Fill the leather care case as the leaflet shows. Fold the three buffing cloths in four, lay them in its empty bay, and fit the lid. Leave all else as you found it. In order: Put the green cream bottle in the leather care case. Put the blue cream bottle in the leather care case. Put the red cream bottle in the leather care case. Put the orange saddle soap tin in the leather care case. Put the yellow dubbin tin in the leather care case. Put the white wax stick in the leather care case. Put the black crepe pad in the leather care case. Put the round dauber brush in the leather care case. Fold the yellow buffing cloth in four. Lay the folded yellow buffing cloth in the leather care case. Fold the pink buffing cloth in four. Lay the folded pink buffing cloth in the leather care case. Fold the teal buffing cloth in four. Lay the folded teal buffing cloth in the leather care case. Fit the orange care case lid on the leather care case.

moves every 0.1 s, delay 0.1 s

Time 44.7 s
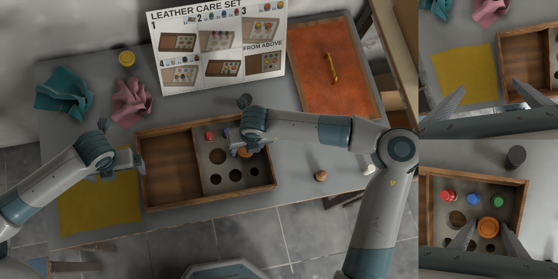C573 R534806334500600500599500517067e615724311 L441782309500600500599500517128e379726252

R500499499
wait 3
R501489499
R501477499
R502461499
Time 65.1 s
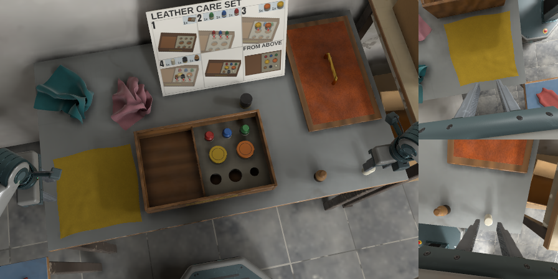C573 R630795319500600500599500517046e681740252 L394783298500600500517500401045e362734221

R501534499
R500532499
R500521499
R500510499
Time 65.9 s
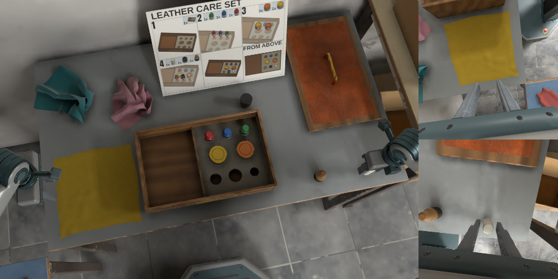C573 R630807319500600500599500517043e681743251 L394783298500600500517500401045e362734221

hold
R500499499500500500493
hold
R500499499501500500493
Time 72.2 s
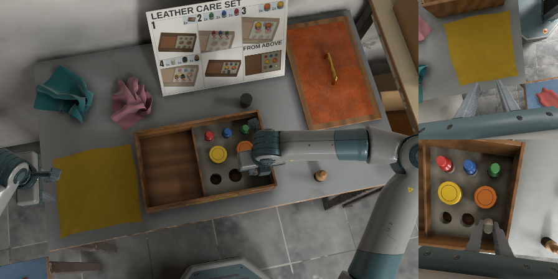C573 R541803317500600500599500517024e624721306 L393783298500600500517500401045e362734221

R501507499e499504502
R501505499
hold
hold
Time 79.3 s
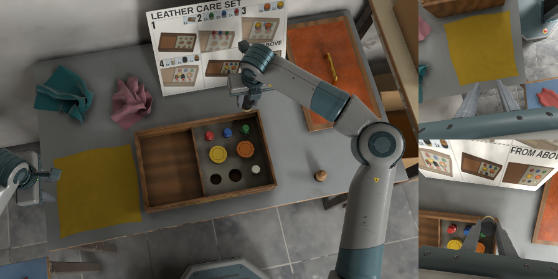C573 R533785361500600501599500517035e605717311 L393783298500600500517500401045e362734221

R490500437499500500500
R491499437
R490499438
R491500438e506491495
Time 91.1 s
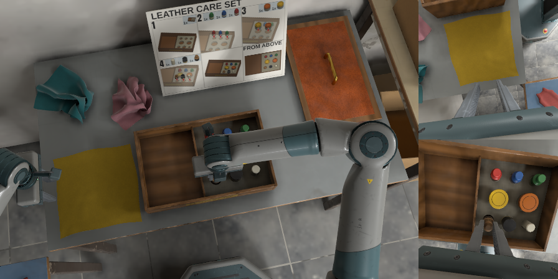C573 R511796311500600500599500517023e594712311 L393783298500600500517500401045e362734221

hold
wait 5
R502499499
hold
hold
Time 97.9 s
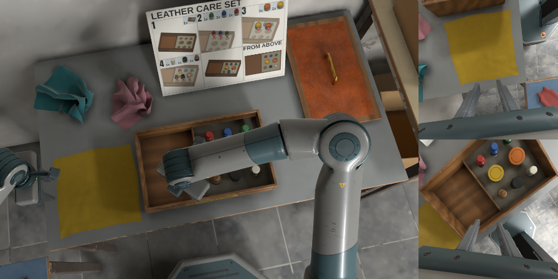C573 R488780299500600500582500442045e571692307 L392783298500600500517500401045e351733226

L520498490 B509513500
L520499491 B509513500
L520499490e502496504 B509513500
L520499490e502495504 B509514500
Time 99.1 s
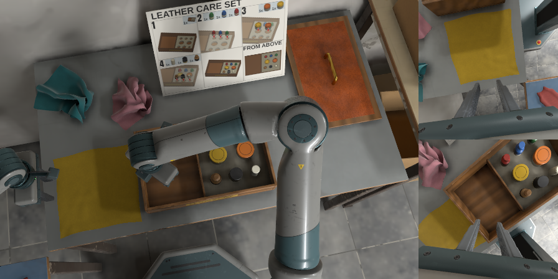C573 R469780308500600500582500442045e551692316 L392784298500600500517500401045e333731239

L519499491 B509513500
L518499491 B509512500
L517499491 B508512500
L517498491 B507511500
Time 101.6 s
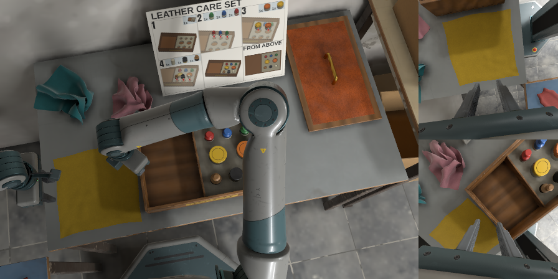C573 R451781315501600500576500435045e532691324 L393786298500600500517500402042e320727255

R495509495500517501497 L500515500500499500500
R495509494500517501497 L500515500500498500500
R495509495500517501500 L500515500
R495508495500517500500e488495496 L500515500
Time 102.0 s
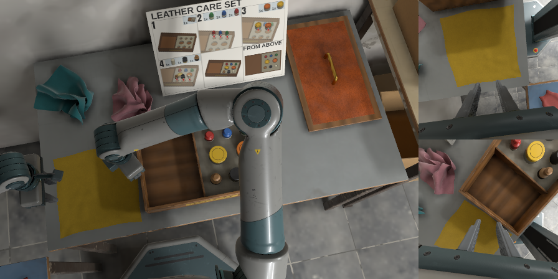C573 R449785313500600500561500421042e529690323 L392792298500600500519500402042e320730255

R495508495500517500500 L500515499500499501500
R495508494500517500500 L500515499
R495509494501517500500 L501515499
R495509495500517500500 L501515500
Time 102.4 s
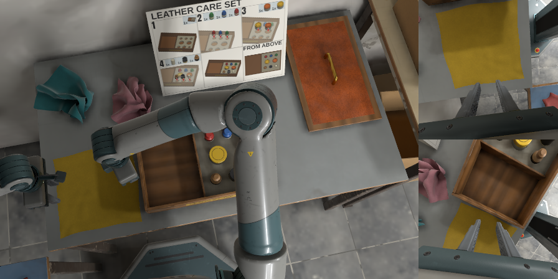C573 R447787312500600500546500411042e526689322 L392796298500600500520500402042e319732256

R495509495500517501500 L501515499
R495512495500517501500 L501515500
R496516495500516501500 L501515499
R497524496500511500500 L501515499
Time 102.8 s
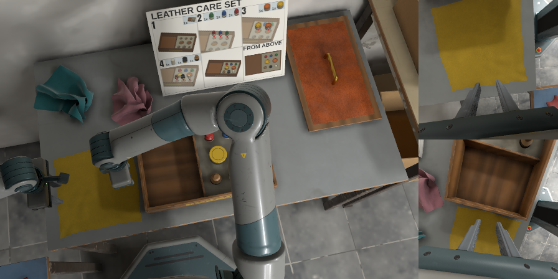C573 R445792310500600500525500403042e521688321 L392803298500600499520500402042e319736257

R499532497 L501515499
R500537498e484515508 L501514500e499505499
R500537499 L501513500
R501531499 L501509499
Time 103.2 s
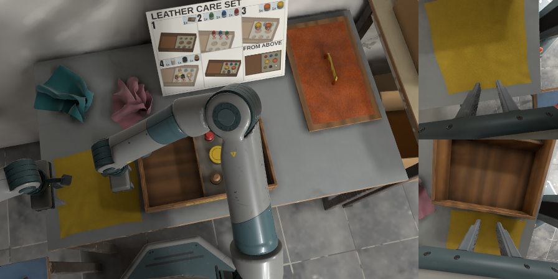C573 R444803310500600500520500402042e516692323 L392808298500600499520500402042e319738257

R501524499 L501507499
R501517499 L501507499
R501513499 L501508499
R501510499 L501508499
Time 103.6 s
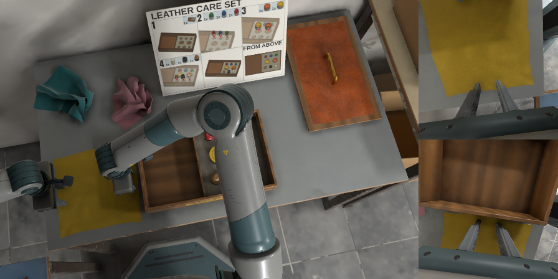C573 R444811310500600500520500402042e513696324 L392811298500600500520500402042e319739257

R501507500 L501507499
R501504500
R501502500500500500497 L501502499501500500497
hold
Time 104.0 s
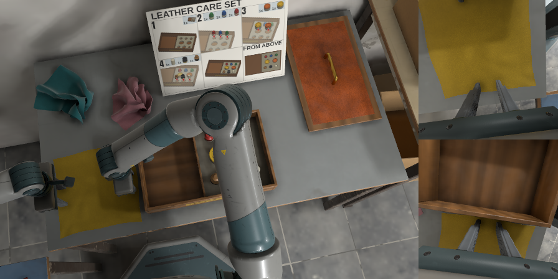C573 R444812310500600500520500402039e513697325 L392812298500600500520500402039e319740257

hold
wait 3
R501502499500500500494 L501502500500500500494
hold
hold
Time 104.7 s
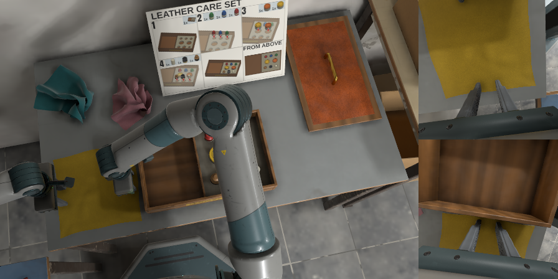C573 R444812310500600500520500402033e513697325 L392812298500600500520500402039e319740257

hold
hold
hold
hold
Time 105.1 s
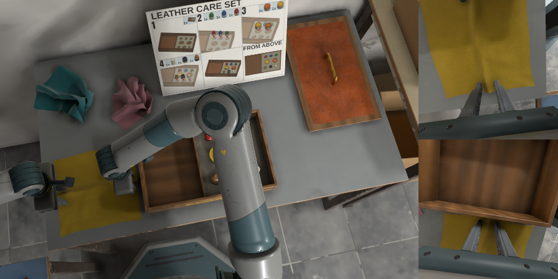C573 R444812310500600500520500402033e513697325 L392812298500600500520500402033e319740257

hold
R501502499500500500494 L501502500500500500494
hold
hold
hold
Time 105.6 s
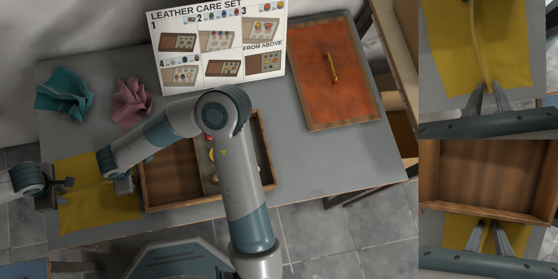C573 R444812310500600500520500402027e513697325 L392812298500600500520500402027e319740257

R501502500500500501493 L500502499500500500493
hold
hold
R502502500500500500500
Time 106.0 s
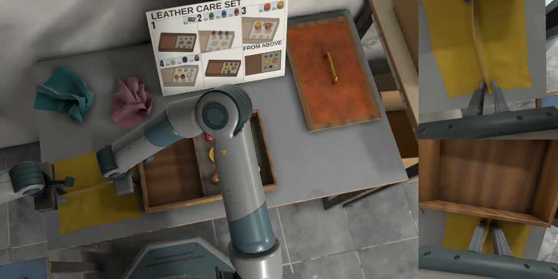C573 R444812310500600500520500402020e513697325 L392812298500600500520500402021e319740257

R502502500500500500494 L501502499500500500494
hold
R501502499500500500493 L501502499500500500493
R501502499500500500493 L501502499500500500493
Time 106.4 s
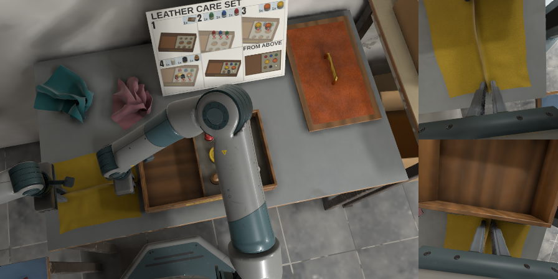C573 R444812310500600500520500402006e513697325 L392812298500600500520500402006e319740257

R501502499500500500495 L501502499500500500495
hold
hold
hold
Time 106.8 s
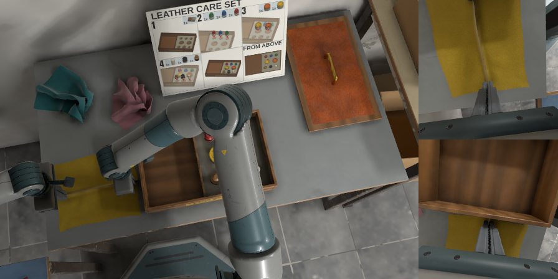C573 R444812310500600500520500402002e513697325 L392812298500600500520500402003e319740257

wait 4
R501495500 L501495499
R501486500 L501486499
R501473500 L501473499
R502463499 L501463499
R502458497e512480489 L501458498
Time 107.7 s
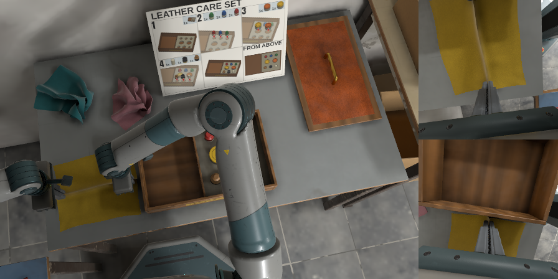C573 R444807310500600500520500402002e515695324 L392807298500600500520500402003e319738257

R502457496 L501457496
R502457492 L502457493e502478496
R503459488 L503459488e501478494
R504463485 L504462485
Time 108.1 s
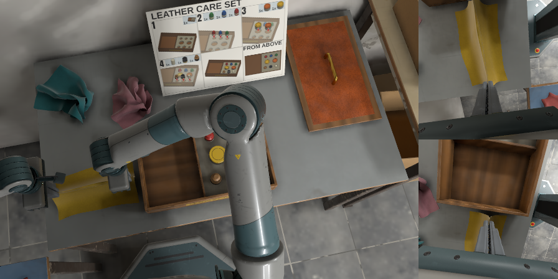C573 R445791308500600500520500402002e521686319 L392791297500600500520500402003e319730255

R504468484 L504467483
R504474485 L503474485
R503481488 L503481488
R503488492 L502488493
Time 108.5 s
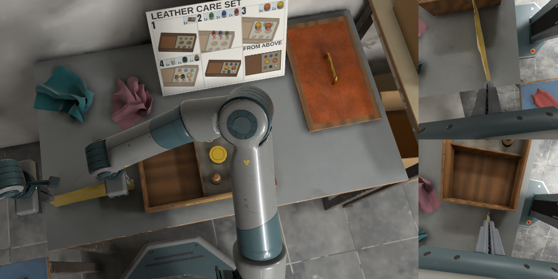C573 R446782303500600500520500402002e523681315 L393782292500600500520500402003e319725252

hold
hold
L501499499
hold
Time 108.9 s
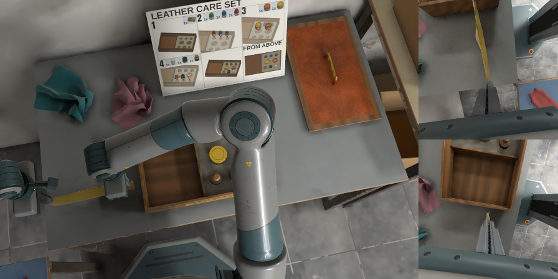C573 R446780302500600500520500402002e524680315 L393780291500600500520500402003e320724252

hold
hold
hold
hold
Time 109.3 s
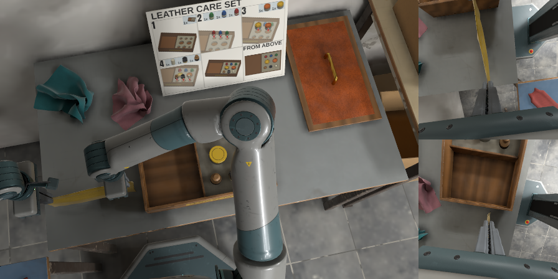C573 R446780302500600500520500402002e524680315 L393780291500600500520500402003e320724252

hold
hold
hold
hold
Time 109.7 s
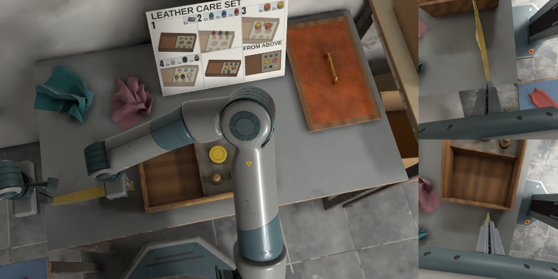C573 R446780302500600500520500402002e524680315 L393780291500600500520500402003e320724252

hold
hold
R501505500 L501504499
R501510501 L501510501
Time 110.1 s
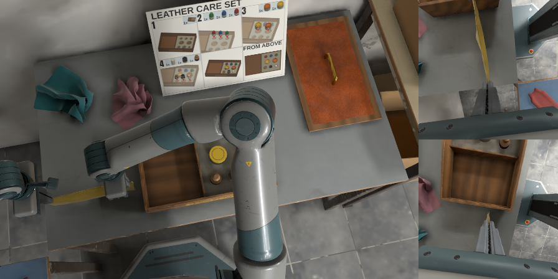C573 R446781302500600500520500402002e524680315 L393780291500600500520500402003e320724252

R499517506497500499500 L499516506497500500500
R498519512494500499500 L498520512494500499500
R497520518492500498500 L497520518492500498500
R497520522491500498500 L496520522491500498500
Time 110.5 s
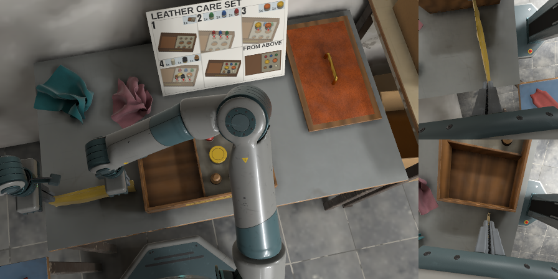C573 R445787306501600494520494402002e522687320 L393787294501600494520494402003e320728255

R496519523490500498500 L496519523490500498500
R496519523490500498500e495534521 L496518523490500499500e508509520
R496519523489500498500e494535519 L496518523490500499500e510508521
R496519523489500498500 L496518522490500499500
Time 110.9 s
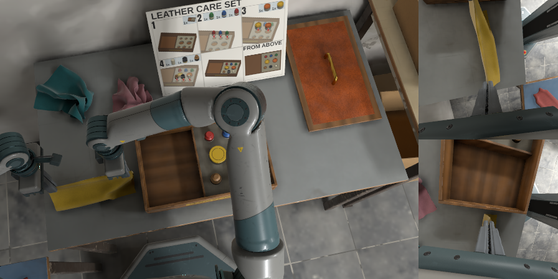C573 R443794314504598482520482404002e521698327 L391793303504598482519481404003e322732262

R496519522489500498500 L495518522489500498500
R496518522489500498500 L495518523489500498500
R496518523489500498500 L495518523489500498500
R496518523489500498500 L496518523489500498500
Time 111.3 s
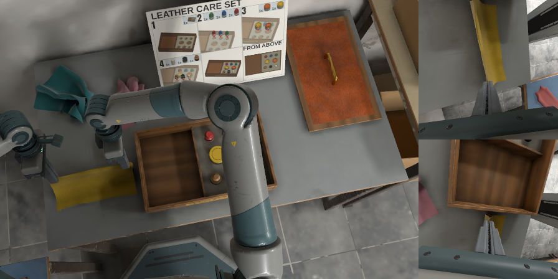C573 R441800322507595469519468407002e518710332 L389800310507595469519468407003e326736270

R496517524490500498500 L496517523490500499500
R496516524490500498500 L496516524490500499500
R496514522491500498500 L496514523491500499500
R497513520492500499500 L496512521492500499500
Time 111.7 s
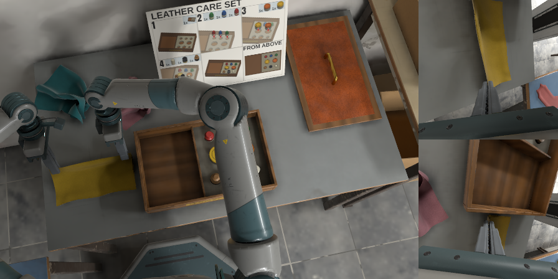C573 R439806330509590457518456412002e513723335 L387806319509590457518456412003e332740278

R498510516493500499500 L497509516494500499500e516506520
R499507512495500499500 L498506512495500499500
R500503507
L500501503
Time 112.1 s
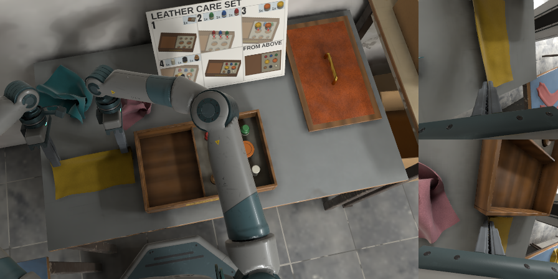C573 R438809335510587451517450415002e508729336 L386809324510587451517450415003e336742284

hold
hold
L501499499
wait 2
R501499499500500500518 L501498499500500500518
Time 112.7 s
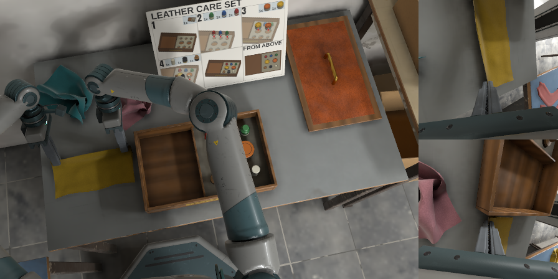C573 R438809335510587451518450415002e508730336 L386809324510587451517450415003e336742284

hold
hold
L501498499
hold
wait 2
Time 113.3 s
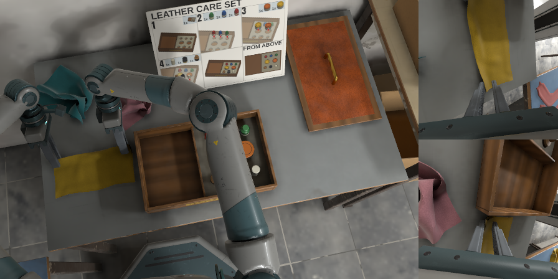C573 R438809335510587451517450415020e508730336 L386809324510587451517450415021e336742284

hold
R501498500
L502498499
hold
R501499499
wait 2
R500491504 L500494502
R499482509500500500505 L500488506500500501503
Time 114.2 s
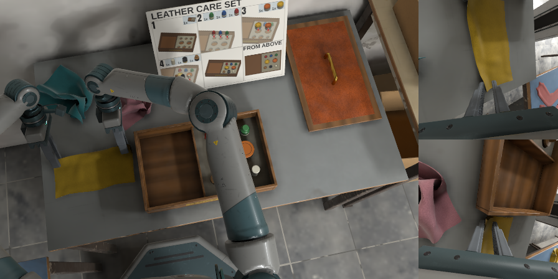C573 R438809335510587451517450415020e508730336 L386808324510587451517450415021e336742284

R497470514 L499480510e509487508
R497465515500499501500 L498475513500500500503e511477508
R496469511502494502500 L497473513e511478508
R495477504505489504503 L496474513501499500500e511479508
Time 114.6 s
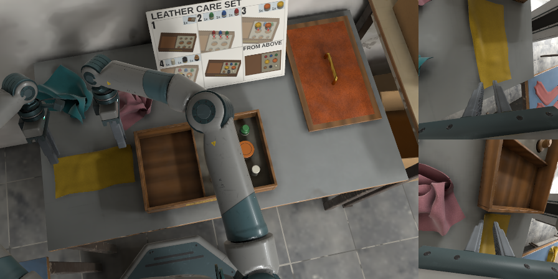C573 R437799340510587451518450415025e505726334 L385802327510587451517450415025e339735286

R495487497507484505500 L495478511502497502500e507482503
R495493493508483506500 L493481510504494503500
R495495490508482506500 L492485508505492503500
R495496489508482507503e499487497 L490488507506491504503
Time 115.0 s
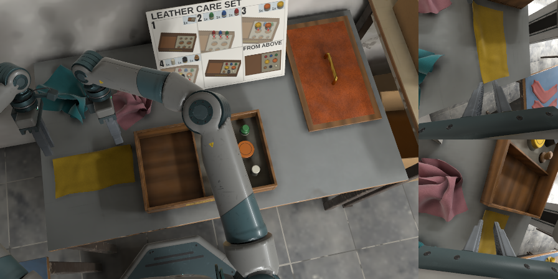C573 R435795340512590459533457416028e504722333 L383796331511588453520452415025e340731286

R494496489507482507500e500487496 L490490505506491504500
R495496490507482507500 L490491504506491504500
R495496490507483506500 L490491505506490504500
R495496490508483506503 L489492505506490504503
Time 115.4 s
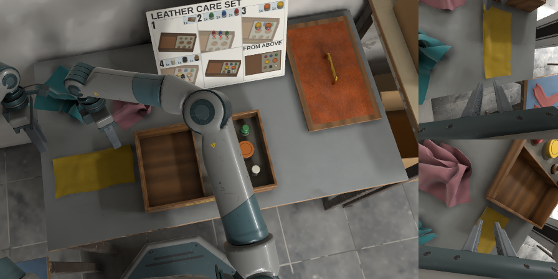C573 R433794336513595471556469423031e505716331 L379792333511591461533459415028e337727282

R494496489508483506500 L489492505506490504500
R493496489507482507500 L489492504506491504500
R493496489507482507500 L489491505506491504500
R494496489507482506503 L489491505506491504500
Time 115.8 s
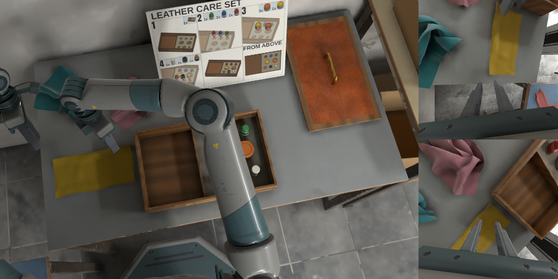C573 R430793333511598482572480434034e507712330 L375790335511594468544467417031e334726278

R493496489508482506500 L489491505506491503500
R493496489508482506500 L489491505506490503503
R493496489508482507500 L488491504506490504500
R493496489507482507500 L489491504506490504500e496493492
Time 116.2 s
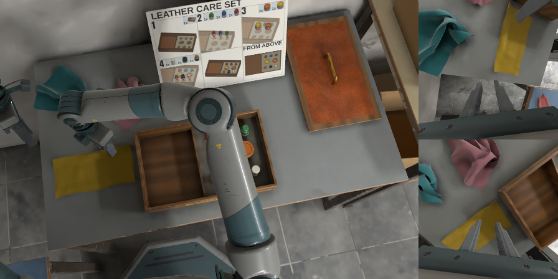C573 R428792330507599491584489447037e507710330 L371787337510596475553473420034e332724275

R492497490506482506500 L489491504506491504500
R490498490504482504503 L489491505506491504500
R488501489502481502500 L488491505506491504500
R487503488501480501500e487505499 L488491505506490504504
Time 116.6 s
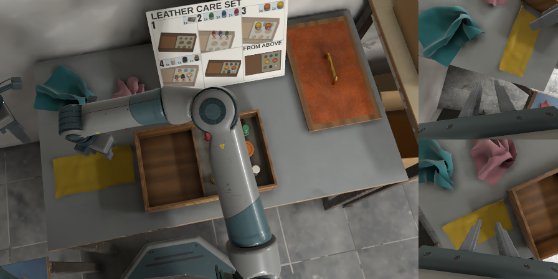C573 R425791326501600500595499469040e508709329 L367784339508598484564482425034e330722270

R487504488500480501500 L488491505506490504500
R486503489500480500500 L489490504506490504500
R486503489500480500500 L489491504506491504500
R486504489500480500500 L489491505506491504500
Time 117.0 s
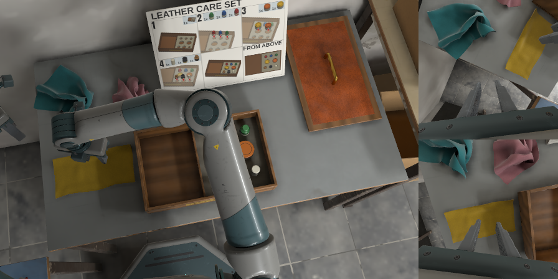C573 R420793323500600500600500492040e503711329 L362782341505600491573491432038e328720267

R487504489500482500500 L489491504506491503500
R489503491500483500500 L490492504505492503500
R491502492501487500500 L492493503504494503500
R494501494501490501500 L495494502503496502500
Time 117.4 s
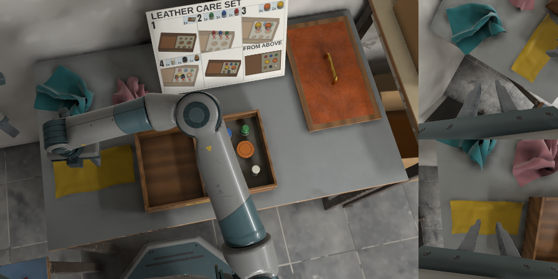C573 R415794319501600500599500513040e498713328 L358779342502600498580497440038e327719265

R497501496500494501500 L498496501502497501500
R499500498
hold
hold
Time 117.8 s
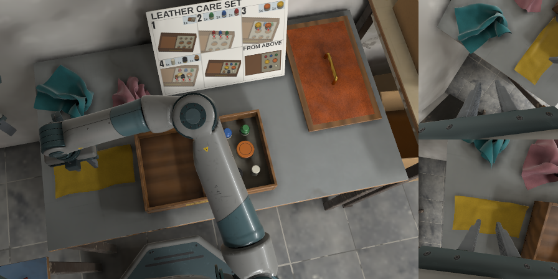C573 R414795318500600500598500520040e498714328 L357778343500600500582500442038e327719264

hold
R502508499500500500504
R502517500500500500508
R503528500
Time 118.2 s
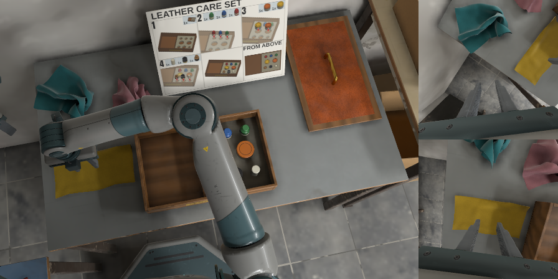C573 R414797318500600500598500520048e498715329 L357778343500600500582500442038e327719264

R502533501
R502532500
R501526499e495514502
R501519499
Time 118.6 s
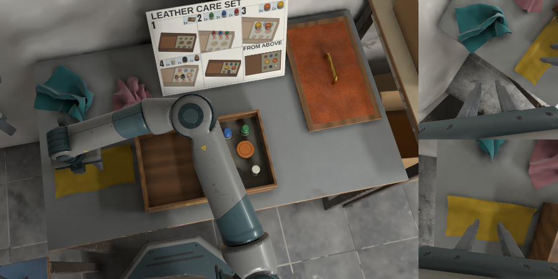C573 R414807319500600500598500520048e497720330 L357779343500600500582500442038e327719264

R501513499
R501510499
R501507499
R501504499
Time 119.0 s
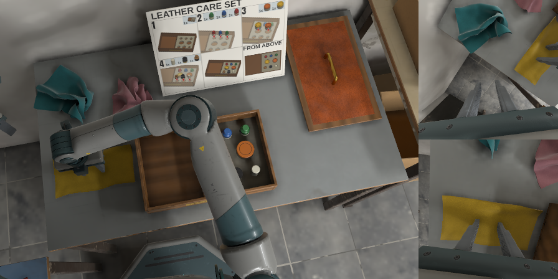C573 R414812319500600500598500520048e496723330 L357778343500600500582500442038e327719264

hold
hold
R501502500500500500492
hold
hold
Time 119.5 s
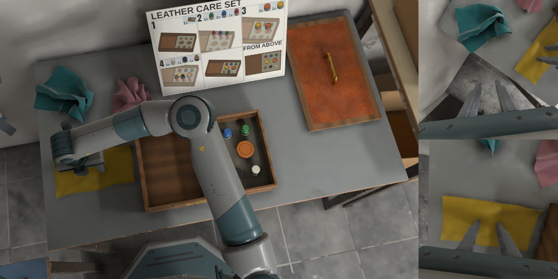C573 R414812319500600500598500520041e496723330 L357778343500600500582500442038e327719264

hold
R501502499500500500494
hold
hold
